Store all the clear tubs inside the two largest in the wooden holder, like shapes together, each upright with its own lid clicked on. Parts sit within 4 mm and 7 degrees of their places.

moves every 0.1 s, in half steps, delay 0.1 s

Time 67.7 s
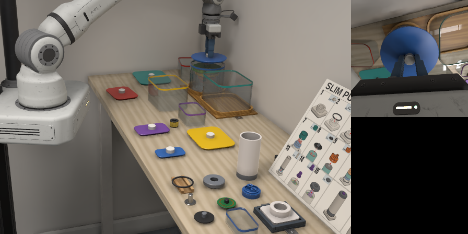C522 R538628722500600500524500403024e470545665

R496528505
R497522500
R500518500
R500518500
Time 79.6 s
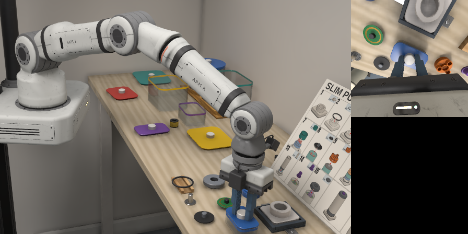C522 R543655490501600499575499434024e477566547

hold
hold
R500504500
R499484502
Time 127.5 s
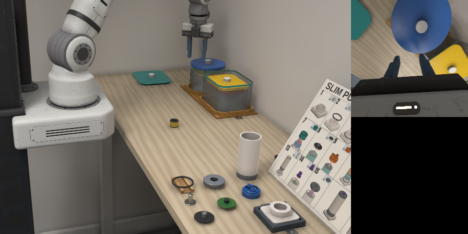C522 R523626713500600499596499471044e470517658

R424506581500508500500
R425514579500510500500
R426526578502510501500
R428536576502508501500
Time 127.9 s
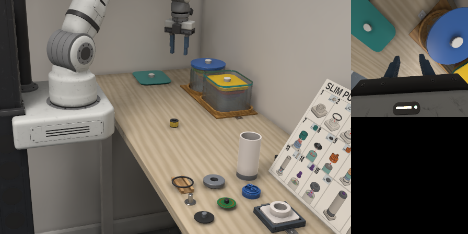C522 R507628731500600499593499464044e463519667

R430546573502508501500
R432550574500508500500
R431552571500508500500
R433554568502506501500
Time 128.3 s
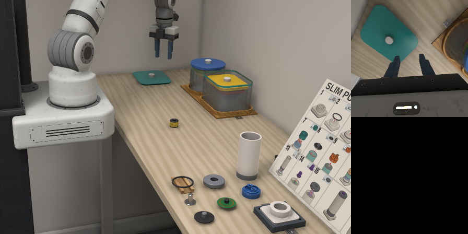C522 R492638747500600499591499458044e458526678

R447560556502506501500
R462564542
R479558522
R493544507
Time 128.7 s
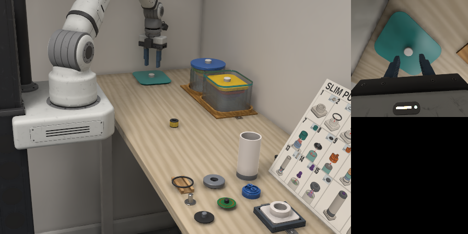C522 R482652758500600499589500455044e455536689

R500522500
hold
hold
R500498500
R500500500
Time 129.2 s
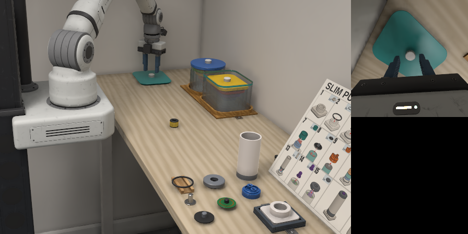C522 R481656758500600500589500455044e455539692

R501510498
R502520497
R504522498
R501520498500502500460
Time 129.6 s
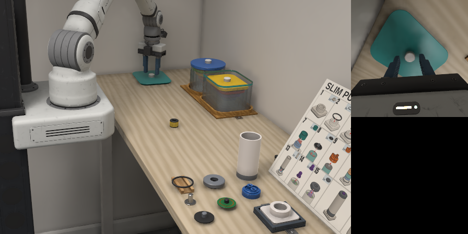C522 R482659758500600500589500455044e456540692

R500514500501502498460
R500506500501500498460
R500500500500500500460
R500500500500500500467
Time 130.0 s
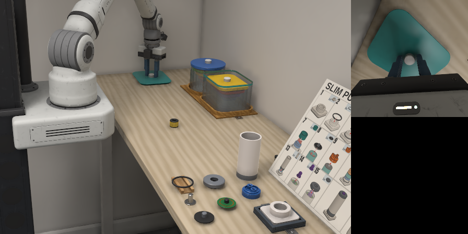C522 R482661758500600500589500455026e456542693

R500500500
hold
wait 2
R500482500
R500462500
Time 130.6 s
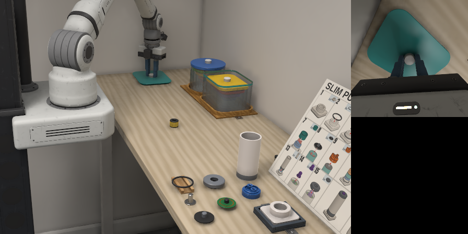C522 R482661758500600500589500455025e456542693

R501436496
R505420489
R518412476
R528414458
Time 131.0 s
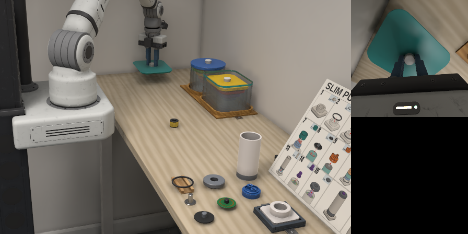C522 R484644756501600501589500455025e455532686

R537422445499498502500
R543430437
R545440431
R548448426
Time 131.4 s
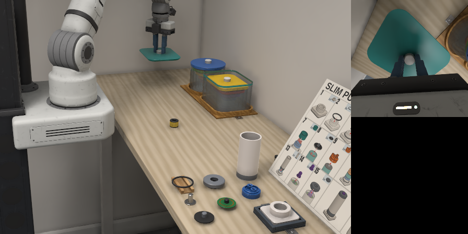C522 R491630744500600501590500455025e456523676

R552460422498498499500
R556472419
R557482418
R557490415
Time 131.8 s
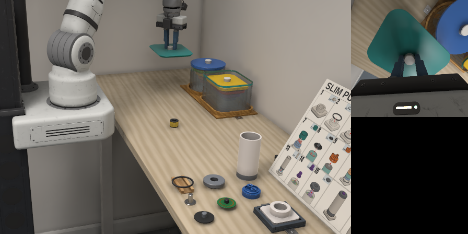C522 R503623727500600500590500456025e458515664

R558492413500498500500
R558492416
R555494421
R547494428
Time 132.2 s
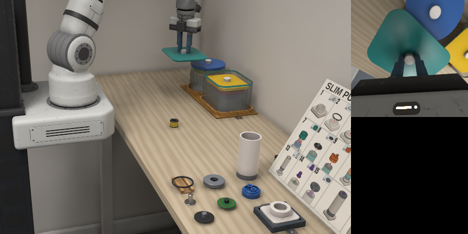C522 R515621709500600501590500457025e462511654

R536494444498498499500
R524496463
R512498484
hold
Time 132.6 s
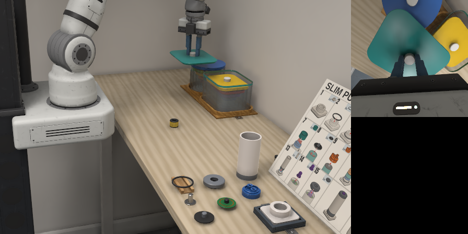C522 R522620698500600500591500458025e464509648

hold
hold
R513502492
R532504483
R556506471
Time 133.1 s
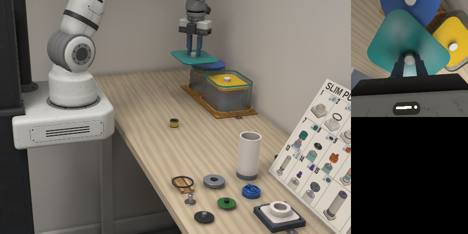C522 R523620697500600500591500458025e465509648

R573506461
R583508457
R587510455
R581512457
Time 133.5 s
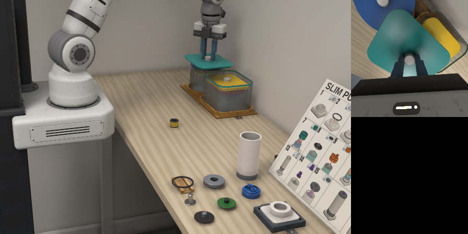C522 R537622690500600500591500458025e473513647

R569516463
R544524477
R521532488
R508534496
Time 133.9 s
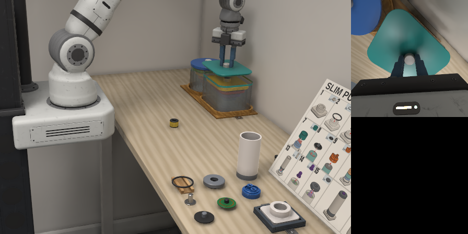C522 R552626682500600500591500458025e482519645

R501532498
R500526500
R499520502
R497518500
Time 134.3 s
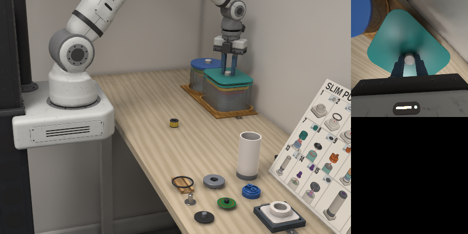C522 R553633681500600500591500458025e485521646

R498520499
hold
R498520499
hold
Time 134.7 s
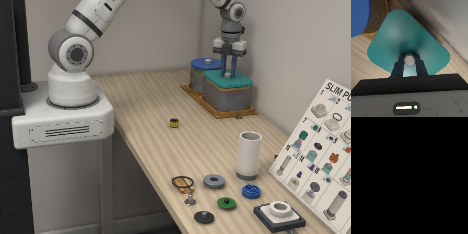C522 R553634681501600500591499458025e486522647

hold
R500512500
R498506499
R498500499
R498494499
R498492499
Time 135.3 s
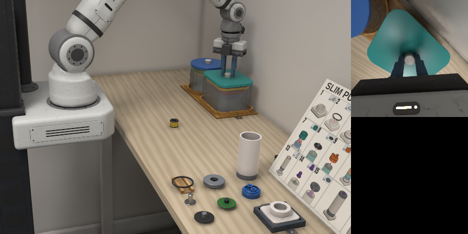C522 R553634681501600500591499458025e486522646

hold
R500496500
R500500500
hold
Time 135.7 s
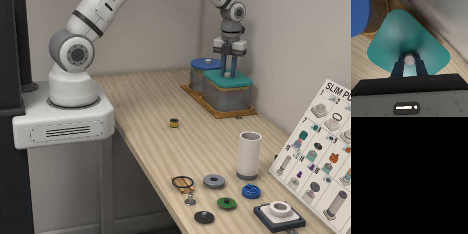C522 R553634681500600500591500458025e486522646

R498500499
hold
hold
R500500500499500502510
hold
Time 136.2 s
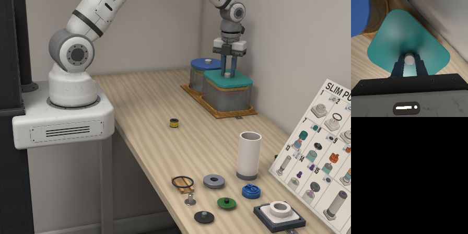C522 R553634681501600500591499458025e486522647

hold
hold
hold
hold
R500484500500500500509
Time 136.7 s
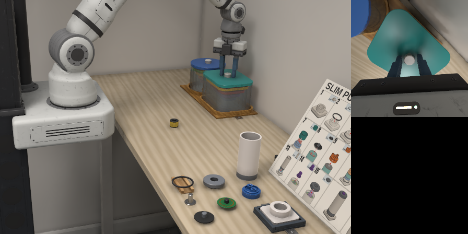C522 R553634681500600499591500458035e486522647

R498466499
R497444498
R494430498500500500540
R482420494502500501540
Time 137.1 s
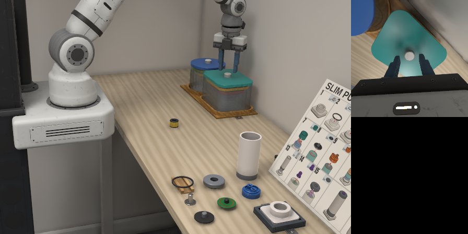C522 R553627681500600499591500458044e483519645

R465418487502500501540
R445430477500502500540
R430446474500500500539
R427462474
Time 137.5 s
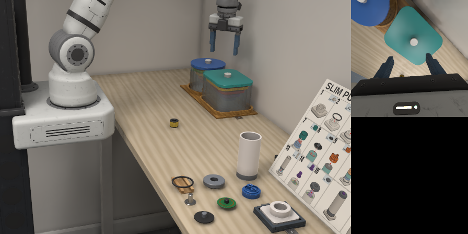C522 R545611678500600500590500457079e472510640

R433474476
R450484481
R468490487
R485496494
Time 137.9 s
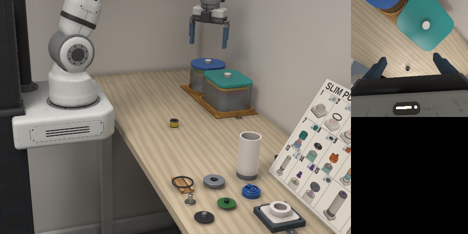C522 R531605673500600500591500458109e460503633

hold
hold
hold
hold
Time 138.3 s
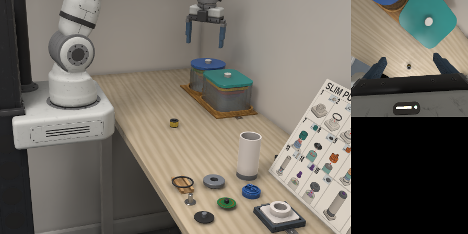C522 R529604673500600500591500458109e458502633

hold
hold
hold
hold
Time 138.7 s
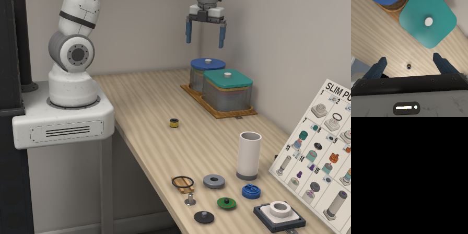C522 R529604673500600500591500458109e458502633

hold
hold
hold
hold
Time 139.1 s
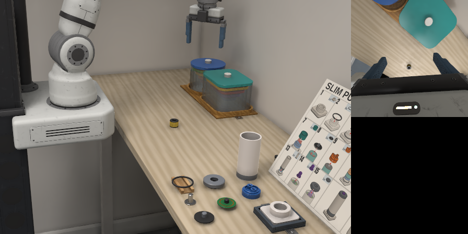C522 R529604673500600500591500458109e458502633

done
